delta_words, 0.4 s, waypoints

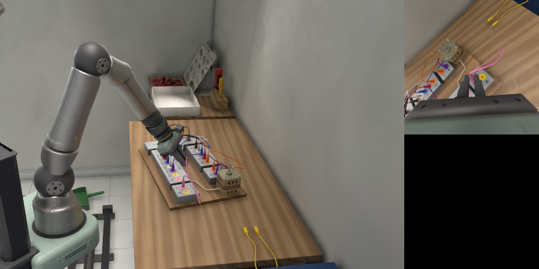R -30 761 1350, 56 82 6, -32 28 -90, 11. Base. Camera 1805, 2 43 90, 100 -5 0

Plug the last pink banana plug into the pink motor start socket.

R left 16 down 14 away 39 tipnear 11 ccw 28 tipright 6 close 11
